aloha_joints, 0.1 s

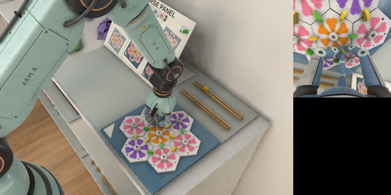R joints 1 37 108 5 30 -93, 450 5 44, -4 4 -100, 3 100 4, 6, tips 0 -10 146, 11 6 147, -8 5 145. Torso joints 291. Base. Camera 74 -425 776, 41 54 -73, 79 -61 -1
[0.011, 0.643, 1.892, 0.088, 0.531, -1.627, 0.04, 0.000, -0.010, 0.146, 0.011, 0.006, 0.147, -0.008, 0.005, 0.145, 0.291, 0.000, 0.000, 0.000]

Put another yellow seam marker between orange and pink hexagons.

[0.011, 0.643, 1.892, 0.088, 0.531, -1.627, 0.00, 0.001, -0.009, 0.145, 0.007, 0.003, 0.144, -0.007, 0.005, 0.145, 0.291, 0.000, 0.000, 0.000]
